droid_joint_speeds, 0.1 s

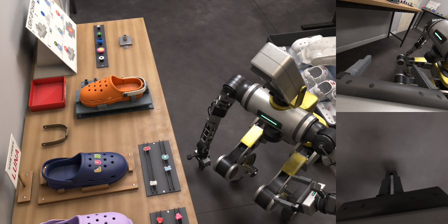R joints -17 26 -29 39 -130 17 1, 50 -374 16, 0 0 -100, -25 -97 0, 9. L joints 16 57 18 119 -50 92 -38, 318 227 734, 3 -90 -43, -100 -5 5, 110. Torso joints 16. Base. Camera 1101 458 1830, -48 -52 -71, -73 69 -1

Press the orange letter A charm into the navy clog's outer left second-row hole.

[0.07, -0.03, -0.06, -0.14, 0.16, -0.05, -0.15, 0.94, -0.09, -0.04, 0.03, 0.02, -0.04, 0.01, -0.05, 0.00, 0.042, 0.000, 0.000, 0.00]
